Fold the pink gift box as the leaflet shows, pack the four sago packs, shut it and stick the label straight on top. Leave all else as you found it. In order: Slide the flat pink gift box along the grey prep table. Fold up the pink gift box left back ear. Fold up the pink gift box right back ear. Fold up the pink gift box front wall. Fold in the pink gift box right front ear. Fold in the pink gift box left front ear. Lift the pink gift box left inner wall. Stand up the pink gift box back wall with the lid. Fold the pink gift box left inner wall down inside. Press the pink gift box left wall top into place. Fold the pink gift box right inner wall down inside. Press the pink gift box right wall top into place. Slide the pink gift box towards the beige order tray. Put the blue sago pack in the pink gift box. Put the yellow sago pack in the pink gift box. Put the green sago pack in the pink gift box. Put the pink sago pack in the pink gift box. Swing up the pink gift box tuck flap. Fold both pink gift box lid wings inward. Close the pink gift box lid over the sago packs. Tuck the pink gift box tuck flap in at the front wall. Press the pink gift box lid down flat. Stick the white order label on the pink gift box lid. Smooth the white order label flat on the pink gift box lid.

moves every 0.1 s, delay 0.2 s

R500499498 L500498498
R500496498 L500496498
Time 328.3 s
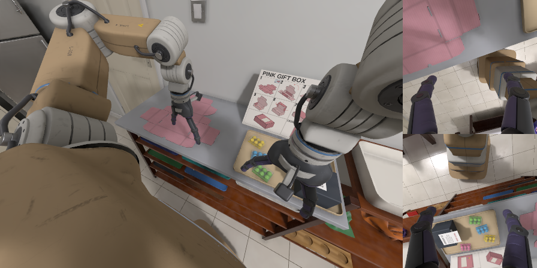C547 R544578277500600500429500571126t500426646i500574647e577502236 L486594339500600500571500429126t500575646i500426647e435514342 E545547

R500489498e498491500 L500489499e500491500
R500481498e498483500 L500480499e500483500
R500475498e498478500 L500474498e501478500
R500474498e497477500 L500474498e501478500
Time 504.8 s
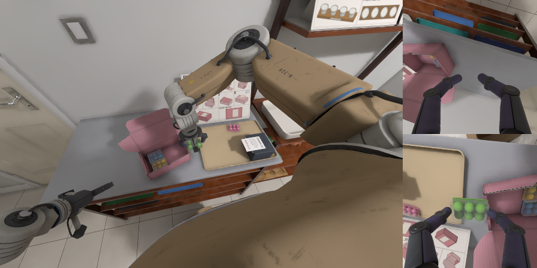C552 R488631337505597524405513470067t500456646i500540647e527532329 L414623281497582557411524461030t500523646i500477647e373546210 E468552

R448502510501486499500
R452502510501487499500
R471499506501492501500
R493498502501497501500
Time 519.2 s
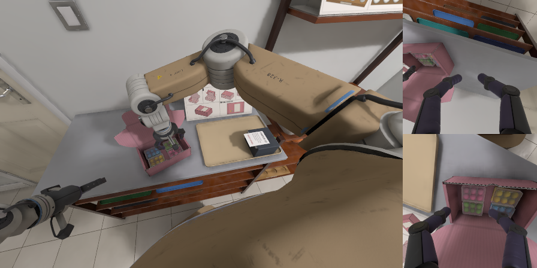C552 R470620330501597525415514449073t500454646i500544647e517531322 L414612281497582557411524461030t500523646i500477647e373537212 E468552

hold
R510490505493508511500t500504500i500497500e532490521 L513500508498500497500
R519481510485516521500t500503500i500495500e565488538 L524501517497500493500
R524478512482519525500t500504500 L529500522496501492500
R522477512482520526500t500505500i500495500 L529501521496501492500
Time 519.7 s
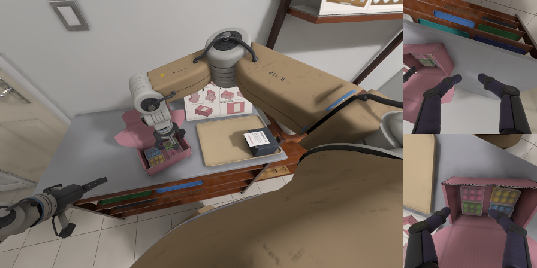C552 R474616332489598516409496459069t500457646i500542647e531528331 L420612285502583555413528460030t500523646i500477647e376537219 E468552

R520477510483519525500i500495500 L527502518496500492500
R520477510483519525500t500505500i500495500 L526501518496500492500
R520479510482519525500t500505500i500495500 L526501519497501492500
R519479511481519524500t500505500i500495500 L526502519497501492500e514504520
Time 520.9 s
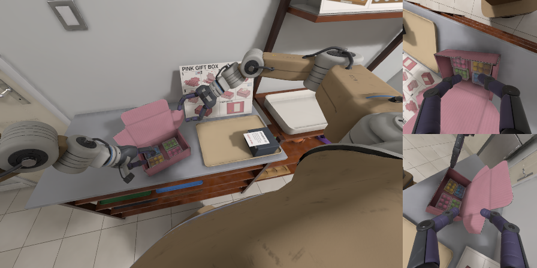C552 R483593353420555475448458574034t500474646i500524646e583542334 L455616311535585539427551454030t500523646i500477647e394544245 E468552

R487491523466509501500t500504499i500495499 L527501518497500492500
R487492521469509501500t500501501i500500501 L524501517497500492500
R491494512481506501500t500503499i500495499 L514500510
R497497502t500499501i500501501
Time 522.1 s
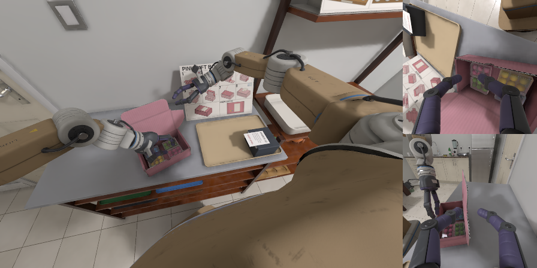C552 R476589365414534462461506592030t500476646i500523647e561546336 L468618321546582534433557452030t500523646i500477647e406547253 E468552

L499499498
hold
hold
R490498491500500499500t500503499i500497499 L515502508
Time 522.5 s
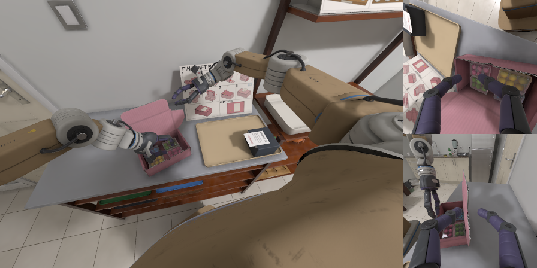C552 R476589364414534462461506592030t500476646i500523647e561546336 L468618321546582534433557452030t500523646i500477647e405547252 E468552

R481498486499499499500t500506498i500492498 L528507517
R481498486t500504499i500496499 L529512516
R484498488t500507498i500490497 L522516510
R485498487t500501500i500498500 L512520502e519510504
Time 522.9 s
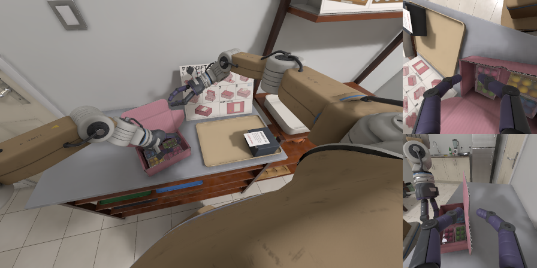C552 R470589361415534460460508592020t500481645i500518645e558547336 L476621326546582533433557452030t500523646i500477647e416549257 E468552

R485498487t500506499i500491498 L505521497e511511501
R491498492t500501501i500500502 L501512496e505508500
Rt500502501i500499502 Le503503500
Rt500501501i500500502 L500499498
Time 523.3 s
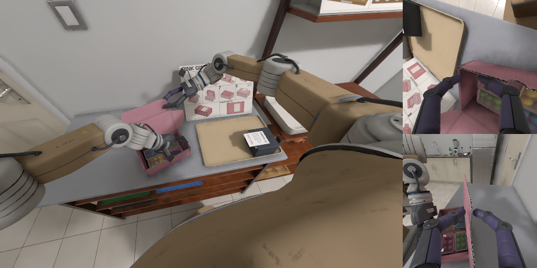C552 R464589357415535460460508592010t500485645i500512645e557548336 L480630327546582533433557452030t500523646i500477647e421553258 E468552

Rt500503501i500497501
Rt500504500i500496500
Rt500504500i500495500
Rt500505500i500495500
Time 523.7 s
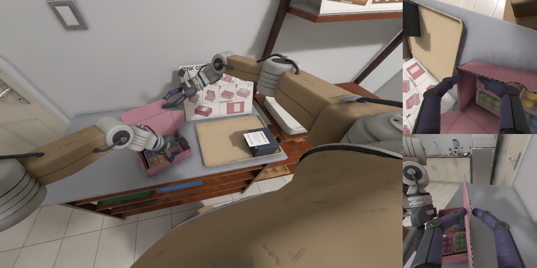C552 R464589357415535460461508592006t500488646i500511647e557548336 L480630327546582533433557452030t500523646i500477647e421554258 E468552

Ri500495500
Rt500501500i500498499
Rt500508496i500486493
Rt500515492i500476486
R500498496502499501500t500520488i500471481
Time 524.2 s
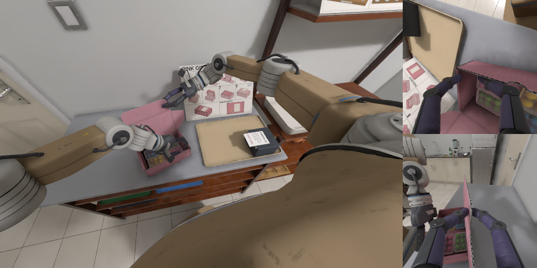C552 R464589357415535460461508592000t500491646i500507646e557548336 L480630327546582534433557452030t500523646i500477647e421554258 E468552

R503498492511497507500t500519489i500472482
R506499489520494513500i500471483
R508500487524493517500
R508501486525493517500
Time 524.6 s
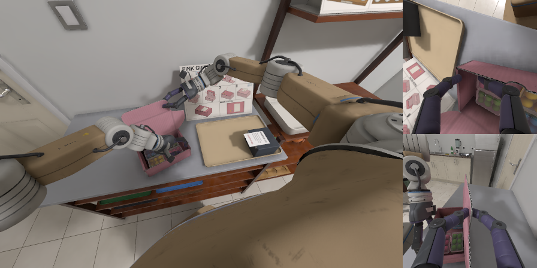C552 R466589355413531462455484588000t500493645i500506646e562551336 L480630327546582534433557452030t500523646i500477647e421554258 E468552

R509503484526494517500
R510505483526495518500e525512493
R510507482525496518500
R510508482525496517500
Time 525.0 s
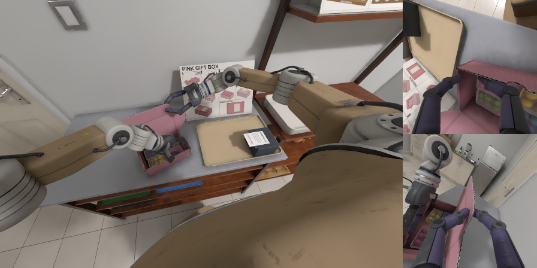C552 R469590349409521465459440569000t500493645i500506646e574556333 L480630327546582534433557452030t500523646i500477647e421554258 E468552

R509510484526496517500
R507511487525496517500
R506512489525496517500
R504513492525496517500
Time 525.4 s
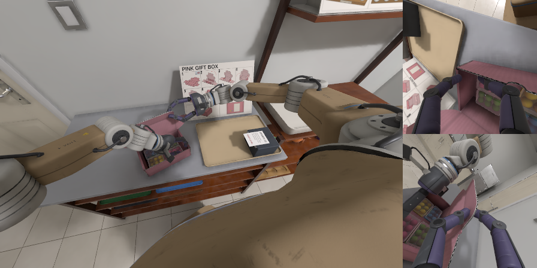C552 R472592343407511465474413542000t500493645i500507647e581561330 L480630327546582534433557452030t500523646i500477647e421554259 E468552

R503514494526495517500t500517491i500469481
R502514496526495516500 Lt500500501
R501513498527495516500
R500512499526495515500
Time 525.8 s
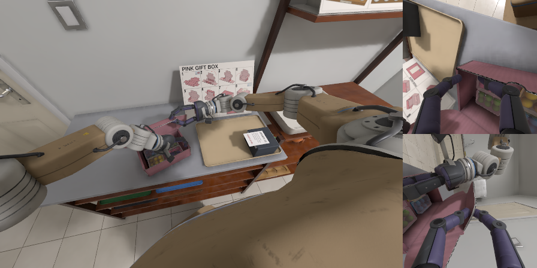C552 R474597341408500460501400499000t500493645i500507647e579566329 L480630327546582533433557452030t500524646i500477647e421554258 E468552

R499511499526495515500
R499511500527495515500 Lt500500499
R498509501527496513500
R497508502528496513500
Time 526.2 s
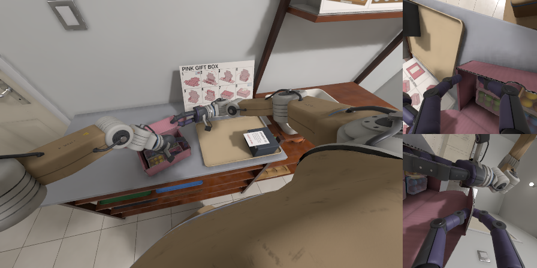C552 R474601341412496454522409466000t500493645i500507646e570569329 L480630327546582533433557452030t500523647i500477647e421554258 E468552

R497508503528496513500
R497507502526496512500
R498505500517497507500
hold
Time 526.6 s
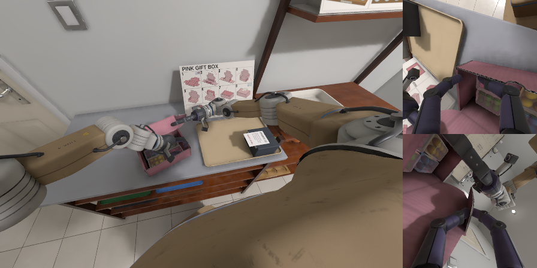C552 R473605342415498447541435436000t500493645i500507646e561571328 L480630327546582534433557452030t500523646i500477647e421554258 E468552

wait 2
Rt500509496i500483492
Rt500499500i500499500
Rt500498500i500502500 Lt500500501
Rt500496500i500504500
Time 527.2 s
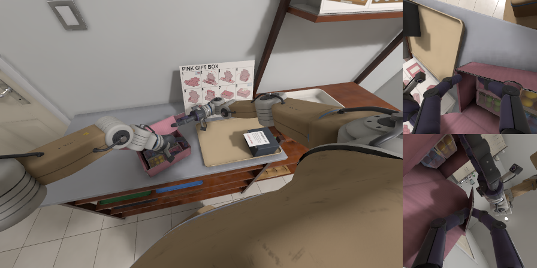C552 R473605342415499447543439433000t500493645i500507647e560571328 L480630327546582533433557452030t500523646i500477647e421554258 E468552

Rt500489500i500510499
Rt500486501i500510499 Lt500501500
Rt500487500i500509498
Rt500490500
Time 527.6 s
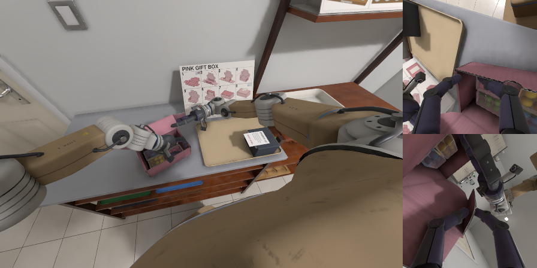C552 R473605342415499447543439433014t500485645i500516647e560571328 L480630327546582533433557452030t500523647i500477647e421554258 E468552

R506497503495501497500t500489500i500506498 L494489496
R517495511487501492500i500504499 L484471491500499499500
R525494515480502488500t500494500i500507499 L472466485501493499500t500503500i500498500
R526493516478506486500t500501501i500503501 L464477477503485498500t500502500
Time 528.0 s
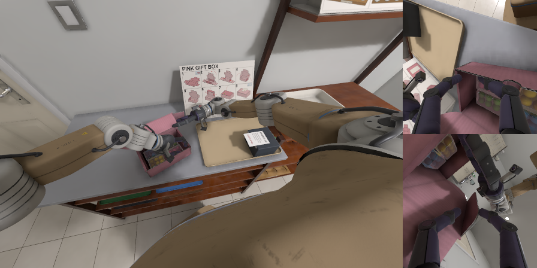C552 R477605345415499448538431439040t500470646i500526645e561570328 L477624326546582534434557452031t500524646i500477647e415551257 E468552

R525493514480511485500t500500501i500503501 L459487472505478497500t500504500i500495500e449506466
R523493511484518484500 L456491470506474497500e454508462
R520494508488522484500t500496500i500504501 L458493470505474497500t500505500i500494500e463510462
R519495508490523484500e548474492 L458495471505474497500i500496500e469510463
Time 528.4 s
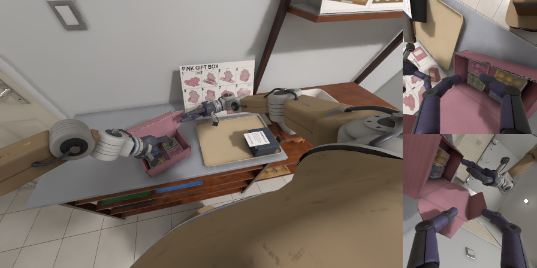C552 R488603353407506463511409459045t500469646i500531646e580565329 L459617316535578552453563438038t500528646i500473647e394552243 E468552

R518495508490524484500t500495499i500506500 L456495471506473497500t500505500i500495500e473509462
R515494508490524484500t500496500 L456495471506473497500e478508464
R509494509490525486500t500495500i500505500 L456494475506473497500t500505500i500494500e483506468
R501494510490526489500t500497500 L456491483506473497500e488503475
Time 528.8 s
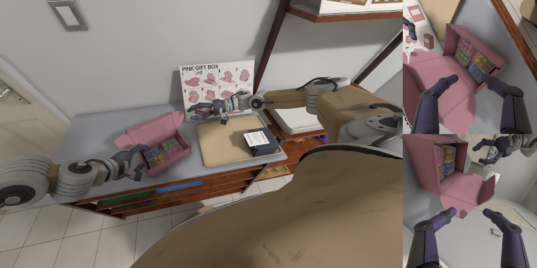C552 R494602357403523491480405474054t500464646i500535647e599553324 L442615305517572567479569431047t500532646i500468647e381556226 E468552

R492495512490527492500t500497500i500504500 L460487500507477498500t500505500i500494500e495499488
R486495513490529494500t500498500 L467484521507482499500
R483495513490529495500t500497500i500503500 L471481533506485500500t500505500i500495500
R483494513490529495500 L473479537506486500500
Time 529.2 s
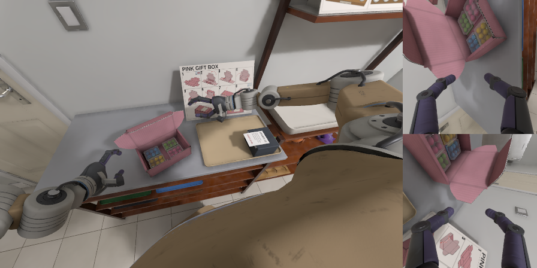C552 R493600365413540529460409506063t500460646i500540647e602551324 L422609305492564577509577437059t500538646i500462647e378556221 E468552

R482494513490529495500t500497500i500503500 L474478537507486500500t500505500i500496500e509494520
R481494513491529495500 L474479536507486500500i500497500e510492521
R485494510494523496500 L480483528505490500500e509495516
R493495504498511498500 L491491512503495500500
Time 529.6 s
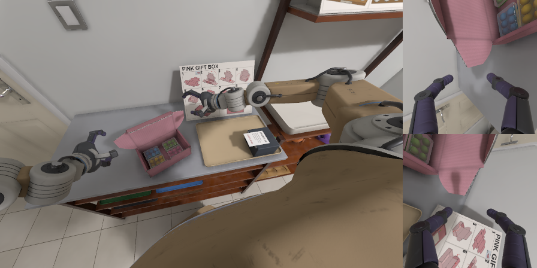C552 R486599372435552555464415538069t500457646i500542647e589552330 L409600322475556579521583448069t500543646i500458647e382553229 E468552

hold
hold
hold
hold
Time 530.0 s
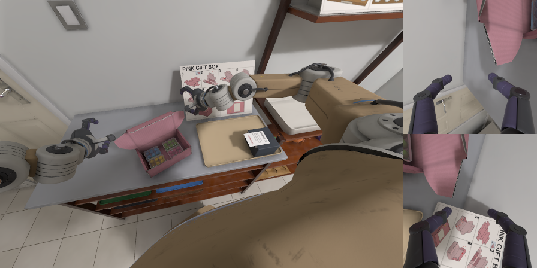C552 R484598373441554560466416542070t500456646i500543647e584551332 L407598325472554579524584451070t500544646i500457647e383553230 E468552

R499499499
R499499500
R499499500
hold
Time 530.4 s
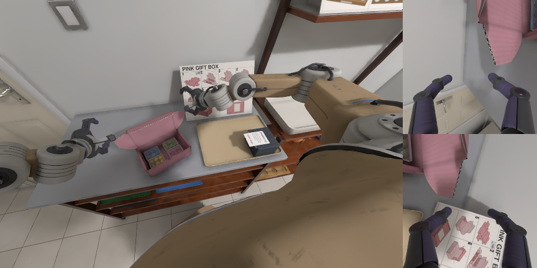C552 R484599373441554560466416543070t500456646i500543647e583551332 L407598325472554579524584451070t500544646i500457647e383553230 E468552

hold
R489497496500498500500 L510498499
R481496493500495500500 L519497499
R489497489e491498503 L519498495
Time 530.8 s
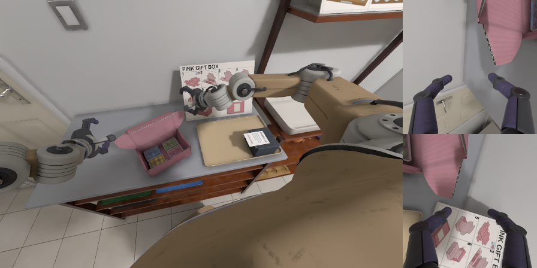C552 R482598373440554559466416542070t500456646i500543647e582552333 L409598325472554579524584451070t500544646i500457647e384553231 E468552

R501499484500498500500 L516499490499500500500
R505499480498497499500 L516500487498502499500
R504501478495495498500 L517501487496505496500e502501501
R499501480491491497500 L516502492494508493500t500500499
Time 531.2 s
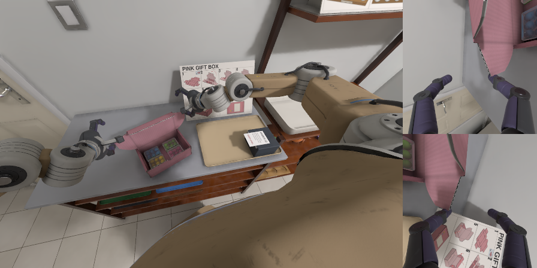C552 R481599366438556555461418541070t500456646i500543647e582551333 L417599321474556578523582448070t500544646i500457647e387557234 E468552

R495502483488487496500t500501500 L516502497492511490500t500499500i500502500
R493502486487487495500 L513502500491511489500t500499500i500501500
R492502487486488496500i500499500 L512502502491511489500t500499500
R492502488485488496500t500504500i500493500 L512502503491511488500t500495500i500506500
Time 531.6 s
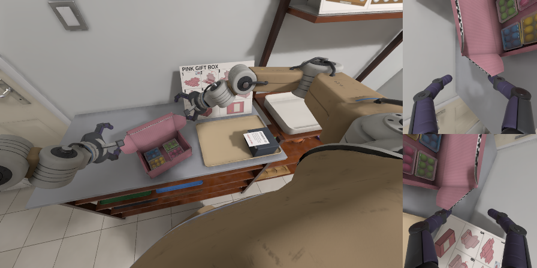C552 R480600360435567536450426545070t500457646i500543647e581547334 L422600320492567574524574437069t500544646i500458647e386555233 E468552

R491502489485488496500 L512502503491511488500
R490502490485488496500t500505500i500493500 L512502504491511488500t500495500i500507500
R489502491485488496500t500505500i500494500 L511502506492510487500t500495499i500506499
R488502491485489497500t500506499i500494499 L511502507492509487500t500494499i500506499
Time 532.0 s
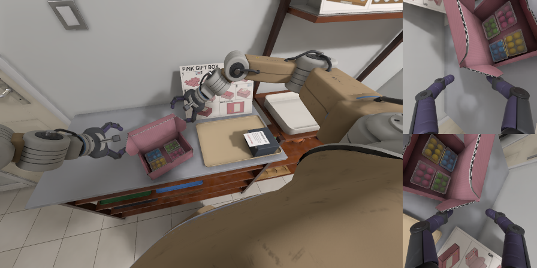C552 R476602355435576508437441550060t500460646i500537647e575545336 L428603322516576563523559423060t500539646i500463647e386553234 E468552

R488502492486491497500t500501500i500501500 L510502507492509488500t500499500i500498500
R493500495492494498500 L506500503495506492500
R498498497 Lt500503501
R501498497500500500500i500502500 L501498498
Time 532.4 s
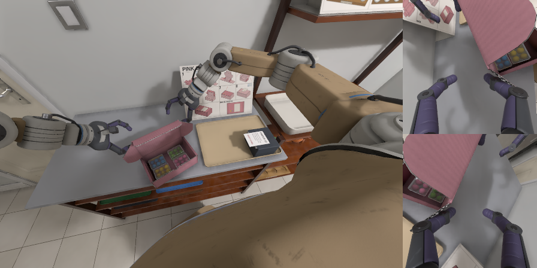C552 R472604352439577484428453550055t500463646i500535647e564543337 L433604324536578552522546414055t500536646i500464647e389552237 E468552

hold
hold
hold
R500499499
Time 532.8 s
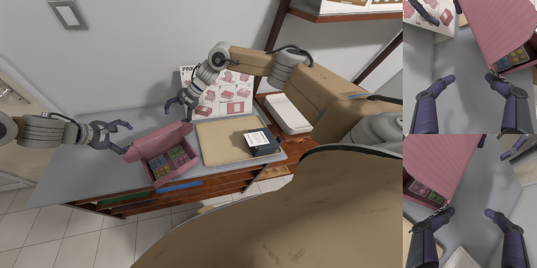C552 R472604352439577484428453550057t500463646i500536647e564543337 L433604325536578552522547414058t500538646i500463647e389552238 E468552

hold
hold
R518498512t500499500i500501500 L481499486
R536499525 L462499474t500501500i500499500
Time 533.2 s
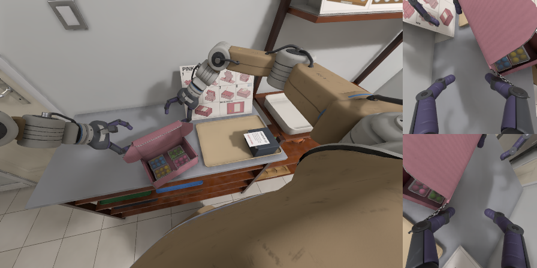C552 R473604352439577484427453550057t500463646i500537647e564543337 L432604324536578552522547414058t500538646i500463647e389552238 E468552

R544501525502501501500t500499500 L459500467502499502500
R544505518505502503500 L466505465505498504500e476505457
R535512497511505507500 L488511466511495507500
R527517478516508511500 L510517467516493511500
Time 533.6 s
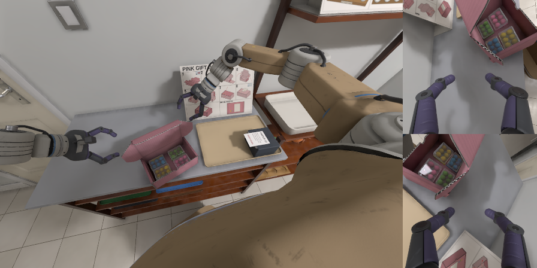C552 R489605362437577488429450550058t500462646i500537647e577543335 L417605312532577555522551417059t500538646i500463647e379553221 E468552

R522515471517508513500 L520517470518493511500
R518513472515507512500 L519515473516493510500
R514512475514507511500 L516513477515493509500
R513513476513507510500 L517513479515494508500e522545459
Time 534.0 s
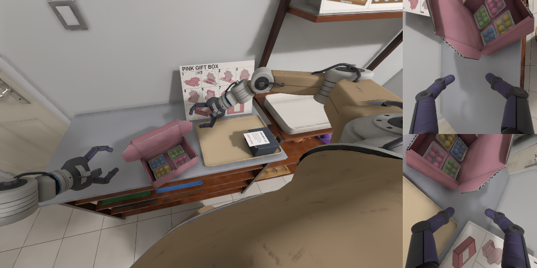C552 R499613352424563515447426541059t500462646i500537647e601550324 L423612299512563577520574436059t500539646i500462647e377566203 E468552

R510514476512506510500 L518514482513494508500e538557458
R505515474512505509500 L519516485512494508500e554561464
R503517474511505509500 L519518487512494508500e561554471
R495519474509505507500 L521520494510494508500e560543485
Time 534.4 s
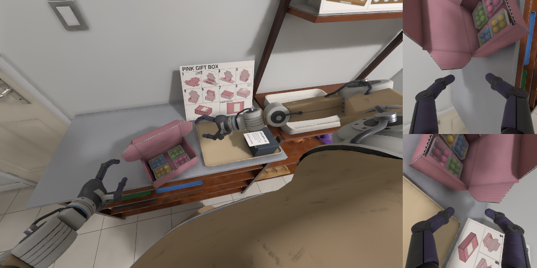C552 R503618344419550531459415532059t500462646i500537647e609556316 L431618293501551586516585450060t500539646i500462647e391588187 E468552

R479521473 L529523509506495506500e554534507
R473518477502501501500 L529519517
R483509487 L516509511
L505501503501500500500
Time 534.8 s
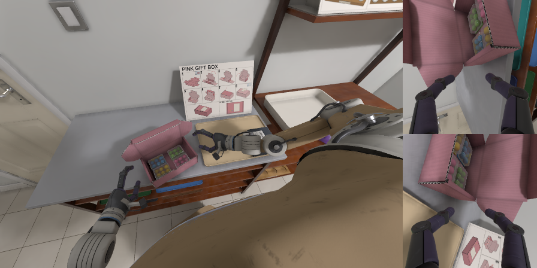C552 R496627334418543538465410526059t500462646i500537647e603570314 L441627295493543590512590458059t500539646i500462647e412602187 E468552

hold
hold
hold
hold
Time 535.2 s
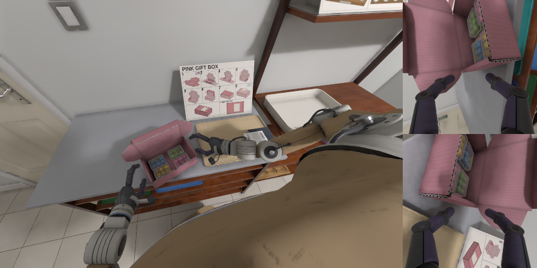C552 R495627333418543538465410526059t500462646i500537647e602572313 L442627296493542590512590459059t500539646i500462647e414603188 E468552

L500499500
R500498499
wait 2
R493498495 L507499504
R487499493 L512499509500499500500
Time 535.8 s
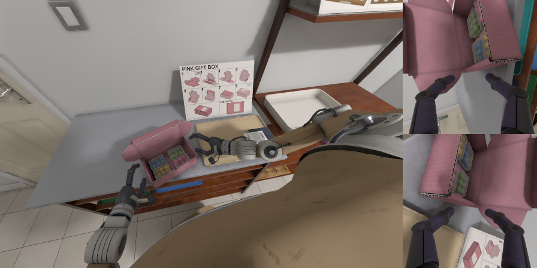C552 R495627333418543538465410526059t500462646i500537647e602572313 L443627296493542590512590459059t500539646i500462647e414603188 E468552

R487499500 L505499512500500500500
R489498507500501501500 L494499513
R487498509500502501500 L490498515501502499500
R486498509 L489498516501503499500
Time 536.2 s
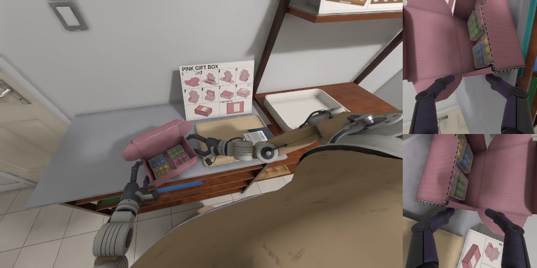C552 R491627333418543539465410526059t500462646i500537647e599574314 L444628301492543590511590458059t500538646i500462647e416604193 E468552

R486498509499502501500 L489499516
R487498509499502501500 L490498515500502499500
R487498509499502501500 L490498515500503499500
R489498508t500500501 L489498513
